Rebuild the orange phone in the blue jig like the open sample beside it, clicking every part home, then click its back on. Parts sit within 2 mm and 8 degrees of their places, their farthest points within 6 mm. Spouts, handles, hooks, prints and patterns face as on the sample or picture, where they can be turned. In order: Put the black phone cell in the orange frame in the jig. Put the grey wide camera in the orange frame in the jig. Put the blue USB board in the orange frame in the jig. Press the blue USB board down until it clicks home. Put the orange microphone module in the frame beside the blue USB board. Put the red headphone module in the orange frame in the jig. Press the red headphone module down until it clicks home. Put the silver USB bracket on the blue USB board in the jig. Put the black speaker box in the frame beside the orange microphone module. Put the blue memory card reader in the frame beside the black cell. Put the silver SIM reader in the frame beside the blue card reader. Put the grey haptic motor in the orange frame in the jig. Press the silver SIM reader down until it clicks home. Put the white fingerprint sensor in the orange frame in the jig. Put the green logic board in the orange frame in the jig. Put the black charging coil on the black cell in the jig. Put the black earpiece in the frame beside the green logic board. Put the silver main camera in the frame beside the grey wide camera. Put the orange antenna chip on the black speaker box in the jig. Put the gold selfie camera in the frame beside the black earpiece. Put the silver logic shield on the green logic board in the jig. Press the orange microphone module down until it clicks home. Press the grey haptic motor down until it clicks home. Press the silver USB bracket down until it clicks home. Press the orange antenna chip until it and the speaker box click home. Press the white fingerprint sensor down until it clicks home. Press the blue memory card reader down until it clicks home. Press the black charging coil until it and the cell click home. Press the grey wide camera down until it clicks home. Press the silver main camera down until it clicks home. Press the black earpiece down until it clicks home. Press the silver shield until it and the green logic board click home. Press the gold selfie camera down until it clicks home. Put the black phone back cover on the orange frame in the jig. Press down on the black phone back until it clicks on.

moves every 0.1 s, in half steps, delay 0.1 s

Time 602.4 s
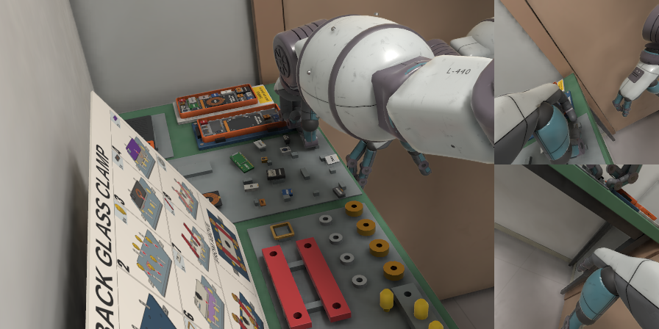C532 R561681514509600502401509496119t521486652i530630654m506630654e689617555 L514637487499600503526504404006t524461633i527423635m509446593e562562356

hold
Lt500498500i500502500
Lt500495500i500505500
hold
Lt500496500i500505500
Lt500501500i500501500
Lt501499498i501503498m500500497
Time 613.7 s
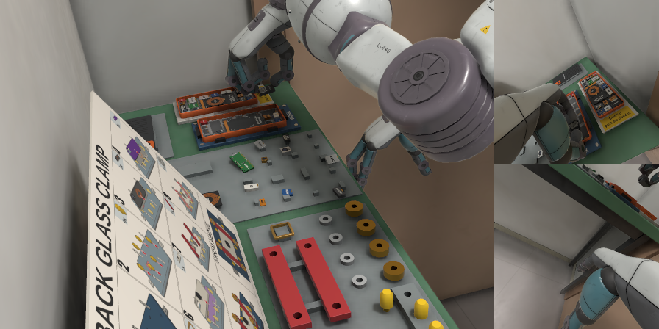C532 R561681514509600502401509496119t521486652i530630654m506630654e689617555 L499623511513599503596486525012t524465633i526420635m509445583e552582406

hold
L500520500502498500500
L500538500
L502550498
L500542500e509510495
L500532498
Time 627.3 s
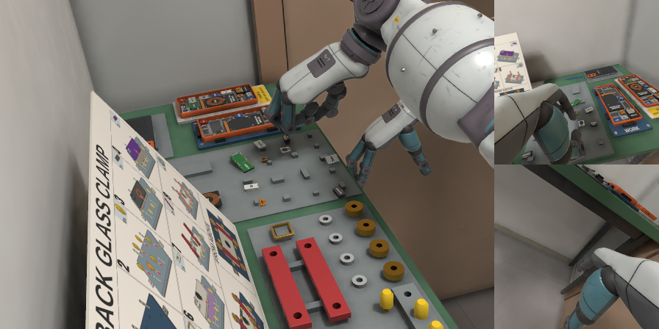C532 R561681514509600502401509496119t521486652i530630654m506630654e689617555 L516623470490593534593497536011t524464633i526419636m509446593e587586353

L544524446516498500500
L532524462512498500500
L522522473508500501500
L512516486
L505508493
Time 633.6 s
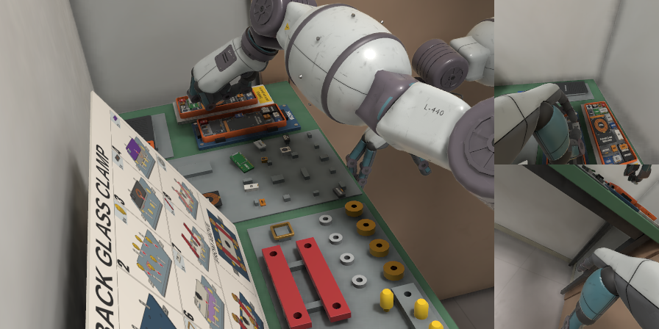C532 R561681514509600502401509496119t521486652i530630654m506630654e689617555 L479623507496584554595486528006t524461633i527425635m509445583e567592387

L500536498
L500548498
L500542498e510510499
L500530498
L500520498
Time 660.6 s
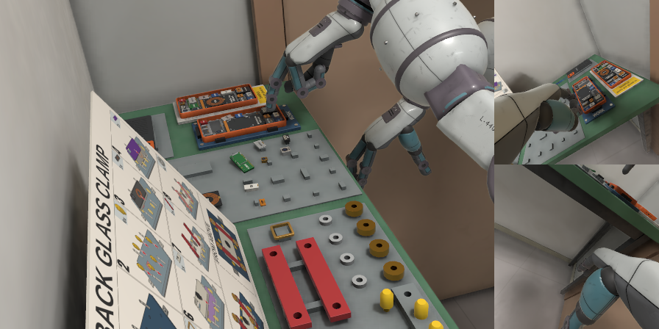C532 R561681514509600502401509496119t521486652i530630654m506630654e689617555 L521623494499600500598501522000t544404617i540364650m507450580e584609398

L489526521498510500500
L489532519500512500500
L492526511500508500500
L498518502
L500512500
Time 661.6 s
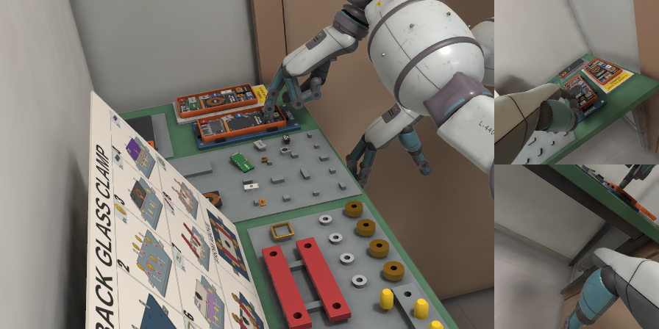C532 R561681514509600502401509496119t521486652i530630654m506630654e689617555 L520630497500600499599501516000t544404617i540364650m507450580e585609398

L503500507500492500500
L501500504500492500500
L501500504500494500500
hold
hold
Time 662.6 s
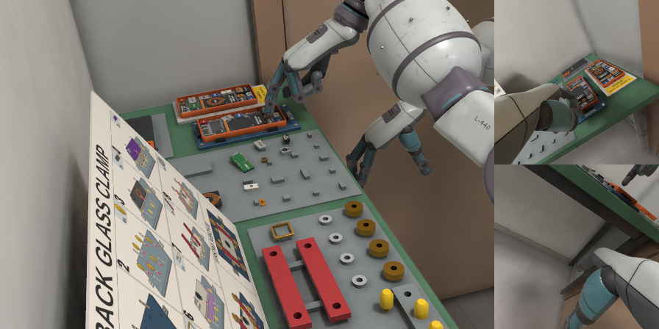C532 R561681514509600502401509496119t521486652i530630654m506630654e689617555 L520627498499600499598501522000t544404617i540364650m507450580e585610402

L508474471
L505484477
hold
hold
hold
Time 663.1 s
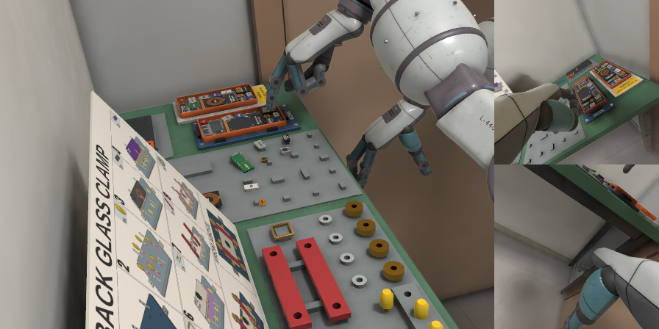C532 R561681513509600502401509496119t521486652i530630654m506630654e689617555 L521622493499600499598501522000t544404617i540364650m507450580e584609398

hold
L481504517500490500500
L460508539500480500500
L439512558500472500500e469496590
L430514565500470500500e466490598
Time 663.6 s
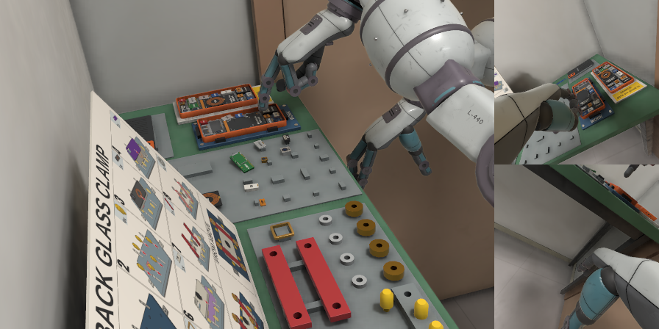C532 R561681513509600502401509496119t521486652i530630654m506630654e689617555 L516623498500600499595500530000t544404617i540364650m507450580e582609404

L433514561500470500500e468488596
L442516552500474500500e475488585
L452514539500478502500
L459512528502482502500
L471514518502488502500
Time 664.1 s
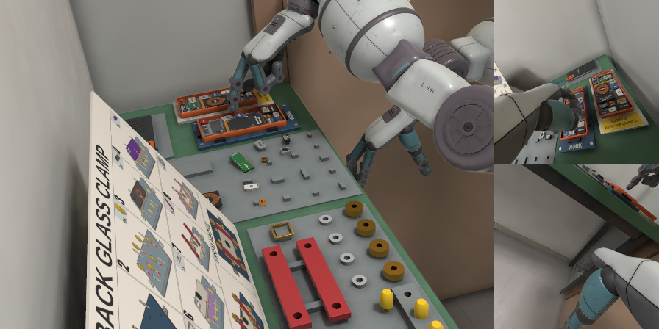C532 R561681514509600502401509496119t521486652i530630654m506630654e689617555 L502627511501600499586499551000t545404617i540364650m507450580e575606426

L480512511500492502500
L489510506500496502500
L495508503
L502508498500504502500
L507508493500510500500
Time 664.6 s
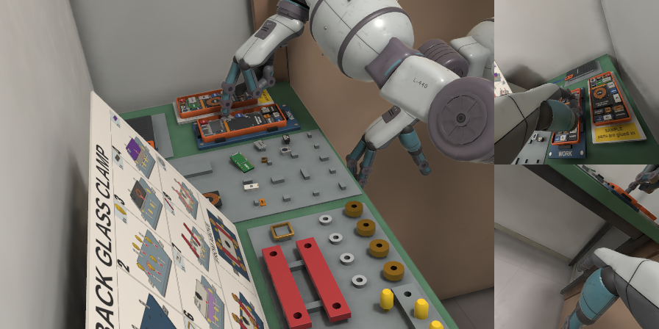C532 R561681514509600502401509496119t521486652i530630654m506630654e689617555 L498630514500600500583500555000t545404617i540364650m507450580e575606432

L509510481500524500500
L508506473500538500500
L507506465500546500500e499498409
L507504467500544498500e499494413
L503504478502528498500e498494443
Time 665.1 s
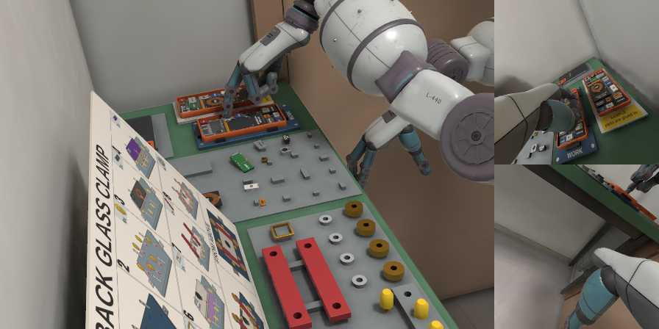C532 R561681514509600502401509496119t521486652i530630654m506630654e689617555 L500631508499600499595501531000t545404617i541363649m507450580e575606419

L501500492i499502501e501498478
L496492499500502498500i498502501
L494480499
L497472495
L501466490
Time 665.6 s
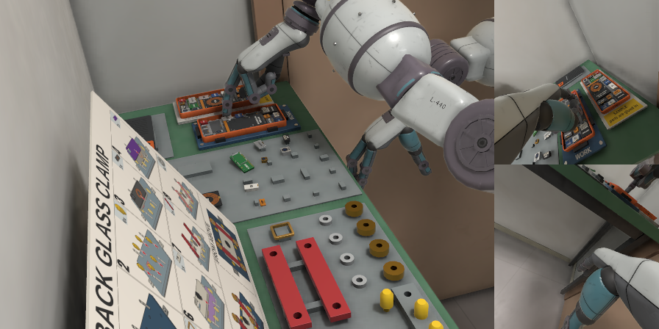C532 R561681514509600502401509496119t521486652i530630654m506630654e689617555 L499629506500600499598501522000t545404617i540364650m507450580e574605412

L505468479i501500500
L507474469
L506486475
hold
L500498500
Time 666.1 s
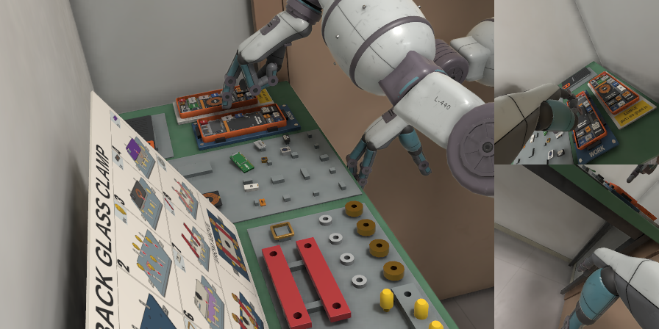C532 R561681513509600502401509496119t521486652i530630654m506630654e689617555 L500623501500600499597500522000t544404617i540364650m507450580e574604408

hold
L500500500
L498508512500492500500
L495524536502478500500e498506552
L493534551502470500500
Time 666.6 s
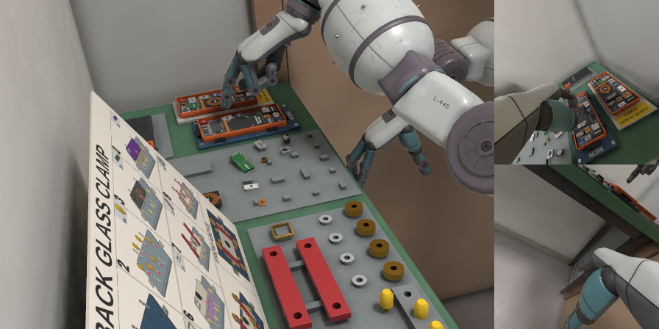C532 R561681513509600502401509496119t521486652i530630654m506630654e689617555 L500624502500600500597500526000t544404617i540364650m507450580e574604409

L493532549500472500500
L495522532500482500500
L498516514500492500500
L500514500
L502510498
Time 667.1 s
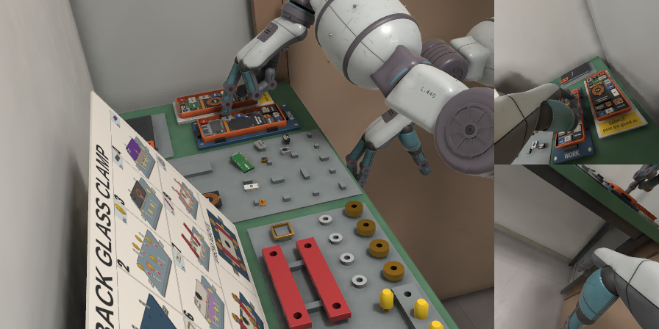C532 R561681514509600502401509496119t521486652i530630654m506630654e689617555 L499630511501600500591499542000t545404617i540364650m507450580e575606423

L503508494500508500500
L506508485500524500500
L505508477500532500500
L505506477500528500500i500501500e498494443
L504512484500518498500
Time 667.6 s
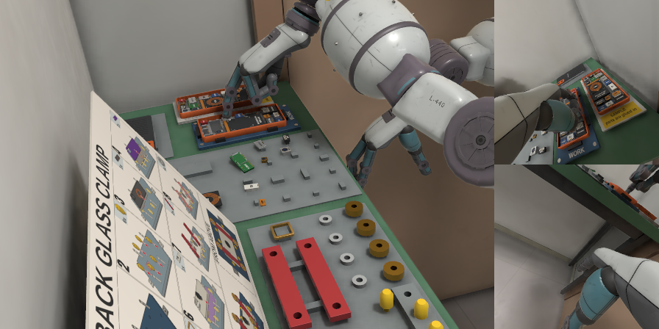C532 R561681514509600502401509496119t521486652i530630654m506630654e689617555 L500631508499600500596501527000t545404617i541363649m507450580e576606416

L507520493
L512532500i498503501
L518548499
L517552496i499505502
Li499508504
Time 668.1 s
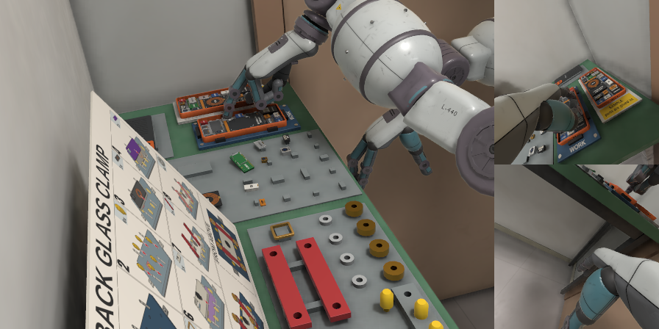C532 R562681514509600502401509496119t521486652i530630654m506630654e689617555 L502634507495600501597505522000t545404617i541353644m507450580e578607410

L495524495i499513507
L482496497i498516508
L474476496i498518508
L476468499i498515507e467478517
L486466500i498515506
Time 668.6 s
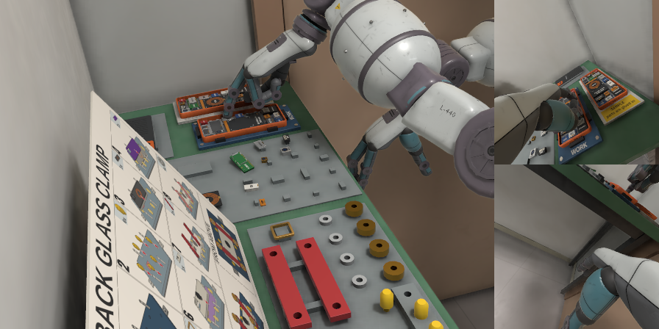C532 R561681514509600502401510496119t521486652i530630654m506630654e689617555 L500632506496600500598504522000t544404617i541362649m507450580e577607410

L496468499i498511504
L500478500i500499499
L500490500i501492497
hold
Li501495498
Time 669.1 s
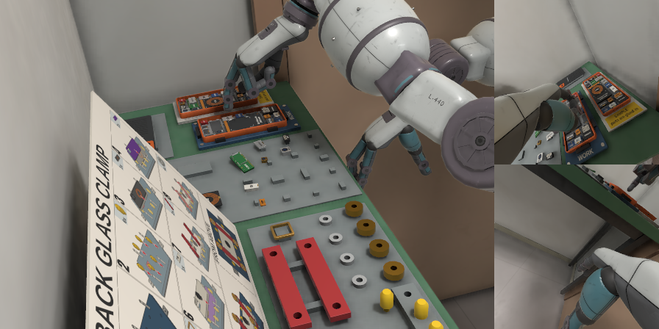C532 R561681514509600502401509496119t521486652i530630654m506630654e689617555 L499627506500600500598500522000t545404617i540367651m507450580e574604412

hold
hold
L502500500t499508510i497500501m500500501
Lt496530526i491502502m501499504
Lt489575538i488505503m501499507
Lt482587528i486506502m501496510
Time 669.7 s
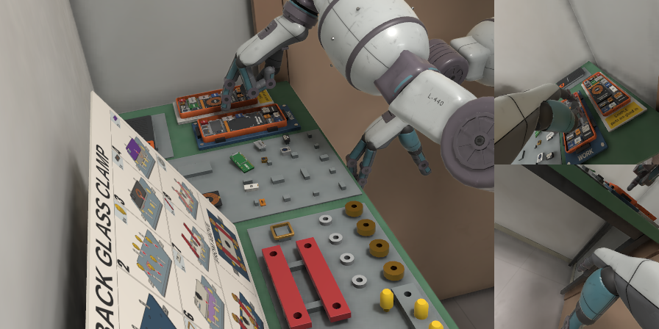C532 R561681514509600502401509496119t521486652i530630654m506630654e689617555 L499627506500600500598500522000t544412627i537364650m508450581e573604412

Lt483574511m500497508
Lt486547497i493503501m500497506
Lt493524495
hold
hold
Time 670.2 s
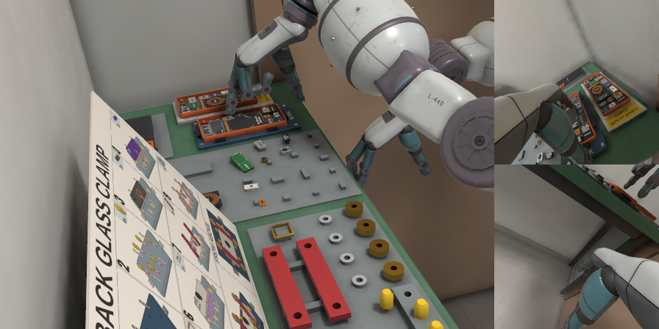C532 R561681514509600502401509496119t521486652i530630654m506630654e689617555 L499627506500600500598500522081t523509653i522370653m508446592e574604412

hold
hold
hold
L497492490t500493502i500507502
L497482479t500490502i500510502
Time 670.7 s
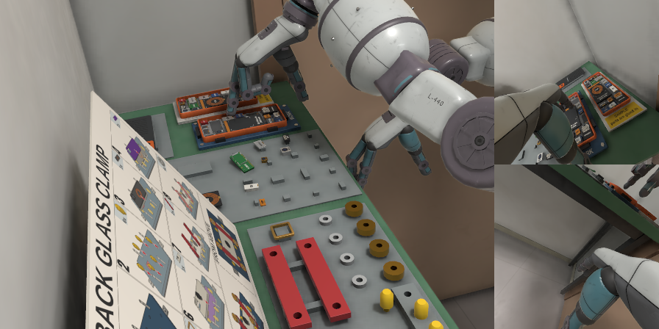C532 R561681514509600502401509496119t521486652i530630654m506630654e689617555 L499627506500600500598500522085t522513652i521371653m508446593e574604412

L495480463500502500500t500487501i500512501
L495488451t500488500i500511500
L493496436t500490500i500510500e506494444
L492498432500502500500t500490500i500511500
L490498430t500491499i500511495
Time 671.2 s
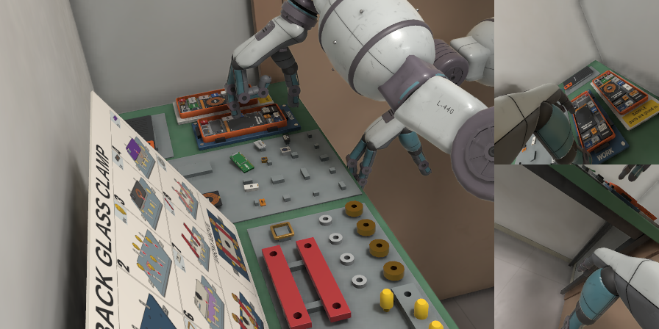C532 R561681514509600502401509496119t521486652i530630654m506630654e689617555 L498623495500600500598500521058t522496653i521389655m508446593e574603404

L490498430500502500500t500490494i501511490
L490498430500502500500t501489487i502510485
L490500430t502489483i503509485e515488438
L490500428500502500500i503509490e515486438
L490500428t501494492i502509496e517486438
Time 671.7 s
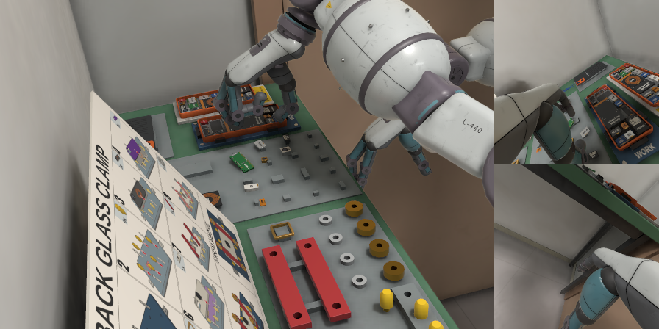C532 R561681514509600502401509496119t521486652i530630654m506630654e689617555 L495623478500600500598500519031t523479639i524408637m508446593e578602389

L492502432500502500500t500492496i501510499
L493502434t500490498i500505500
L493502438500502500500i500505500
L492502442t500494500
L493502450500502500500t500499500
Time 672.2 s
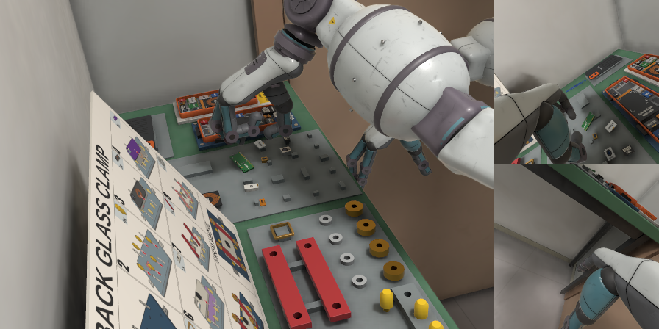C532 R561681514509600502401509496119t521486652i530630654m506630654e689617555 L493623461500600500598500517015t524467633i526418635m508446593e583599374

L495504453t500499500
L494504459e511486465
L495506463t501500499i501502499m500500499
L494506469500502500500t501500500i500500499m500499500
L498508473t500499500i500499500m500500501
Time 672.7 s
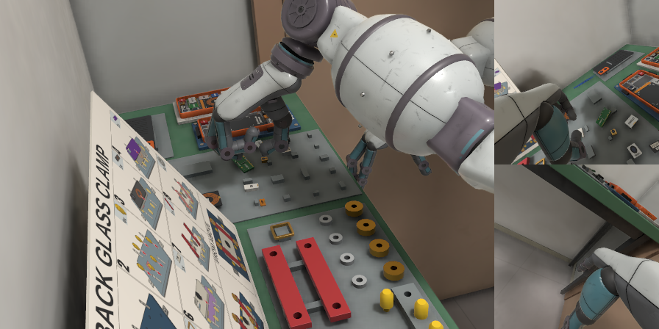C532 R561681514509600502401509496119t521486652i530630654m506630654e689617555 L492624450500600500599500516012t524466633i526420635m508446592e587595364

L497508477i500499500m500500501
L496506483
L498504488t500499500
L499502492
L501504496
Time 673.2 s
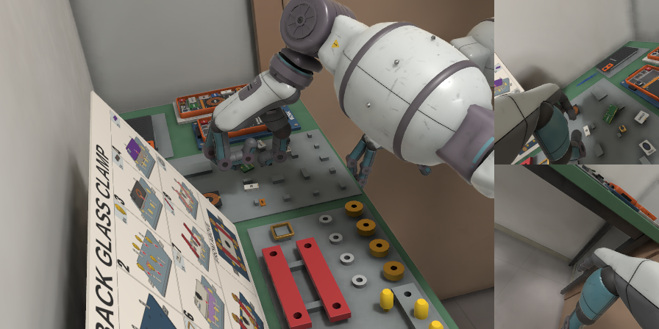C532 R561681514509600502401509496119t521486652i530630654m506630654e689617555 L491626446500600500599500516012t524465633i526419635m508446593e589595362

hold
hold
hold
L497518506
L497536510
L497548510
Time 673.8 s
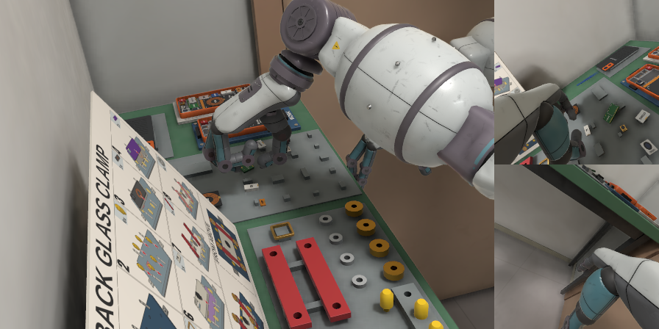C532 R561681514509600502401509496119t521486652i530630654m506630654e689617555 L491627446500600500599500516011t524464633i526419635m508446593e589595362

L497542506498500500500
L498530502
L500520502e500500498
L500510500e501496496
hold
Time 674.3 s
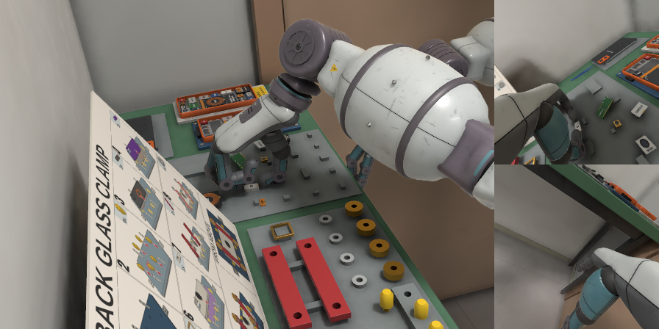C532 R561681514509600502401509496119t521486652i530630654m506630654e689617555 L491636447500600499599500516011t524464633i526419635m508446593e591597364

hold
hold
hold
hold
Lt500497500i500503501
Lt500496500i500504501
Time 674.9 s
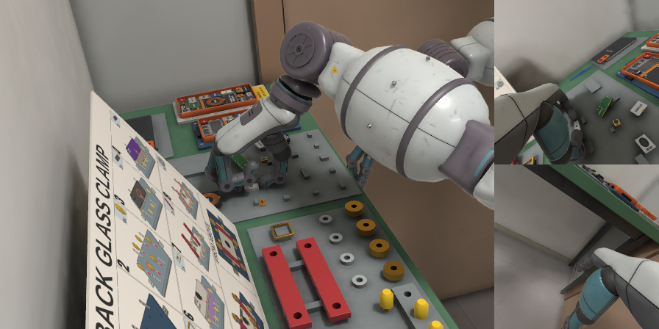C532 R561681514509600502401509496119t521486652i530630654m506630654e689617555 L491636447500600499599500516011t524464633i526419635m508446593e591597364

Li500505500
Lt500497500i500505500
Lt500498500i501505500
Lt500501499i500502499m500500499
Lt500499498i500502498m500501496
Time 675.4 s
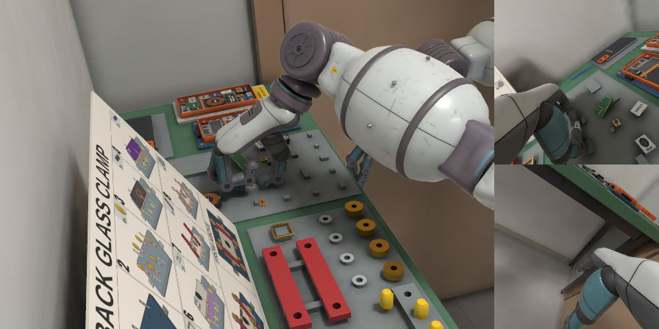C532 R561681514509600502401509496119t521486652i530630654m506630654e689617555 L491636447500600499599500516006t524461634i526424637m508446593e591597364

Li500502498
Lt501496499i501504499m500500496
Lm500500496
Lm500500496
Lm500500496
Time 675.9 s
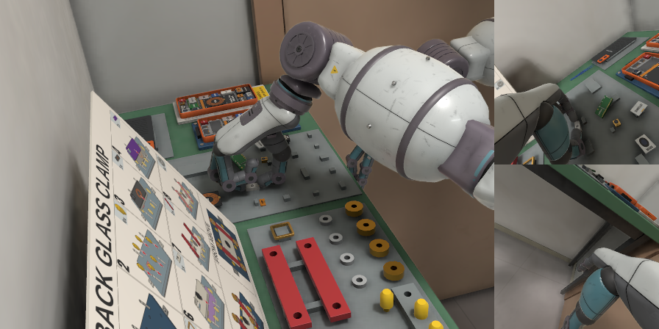C532 R561681514509600502401509496119t521486652i530630654m506630654e689617555 L491636447500600499599500516006t524462634i527425636m509446588e591597364

hold
L500494502m500499498
L499466506
L500436516
L499422550498498500500
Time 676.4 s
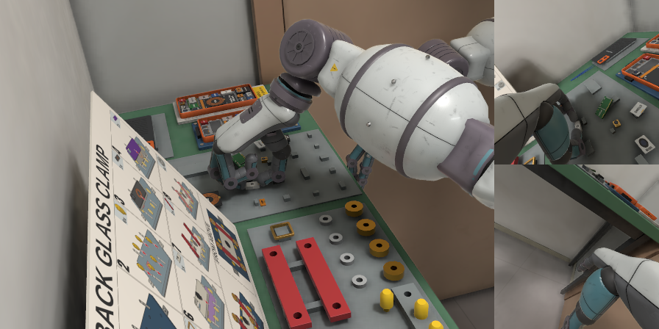C532 R561681514509600502401509496119t521486652i530630654m506630654e689617555 L491634447500600499599500516006t524462634i527425636m509445584e590597364

L501432589494494497500e432504577
L500454623492492497500e421510610
L500476635490492497500e427510625
L502492640490494499500e438510632
L500498635490494499500e448504632
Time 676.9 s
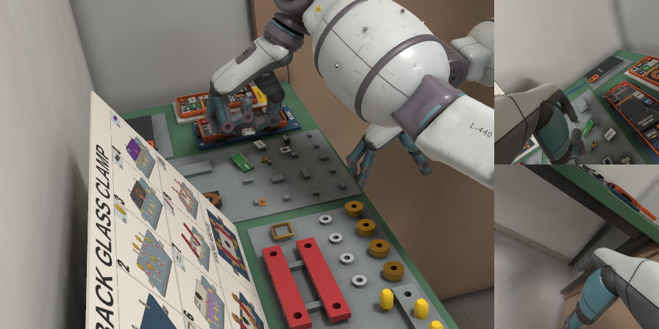C532 R561681514509600502401509496119t521486652i530630654m506630654e689617555 L491620469502600496598499520007t524462634i527425636m509445584e576598383

L502502626492494499500e458502623
L501502615494494499500e465496612
L502508597496494499500
L501510579496496501500
L500510557
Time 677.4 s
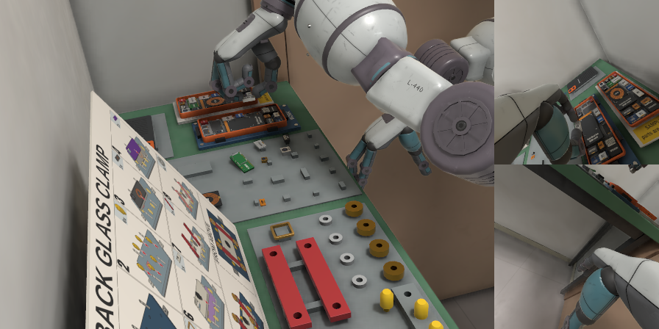C532 R561681514509600502401509496119t521486652i530630654m506630654e689617555 L491621499504599489597499526006t524462634i527425636m509445584e566598412

L500510540498498500500
L499508522
L501506510500500500500
hold
hold
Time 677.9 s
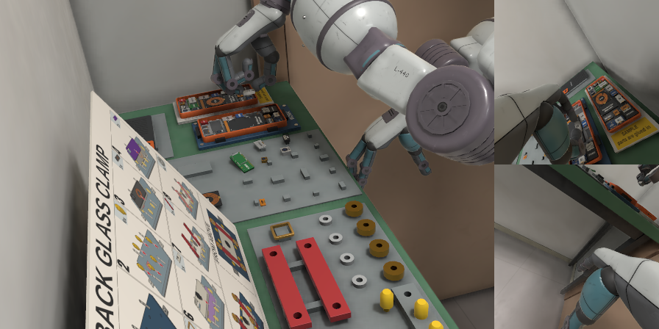C532 R561681514509600502401509496119t521486652i530630654m506630654e689617555 L491623508504599487596500527006t524462634i527425636m509445584e564597422

hold
hold
L500518502
L500536500
L500548500e511510494
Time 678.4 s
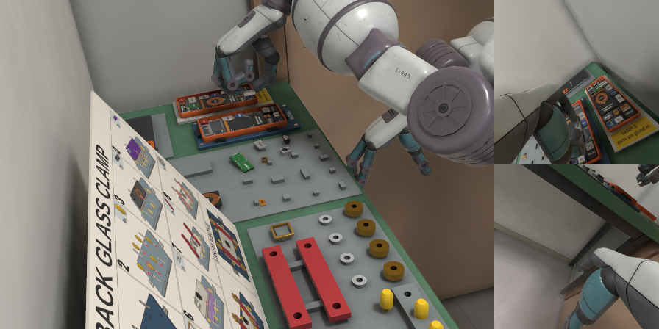C532 R561681514509600502401509496119t521486652i530630654m506630654e689617555 L491624508503599488596500527006t524462634i527425636m509445584e565598422

L500542498e509508491
L500530500502500502500e507506493
L500522500
L500510500
hold
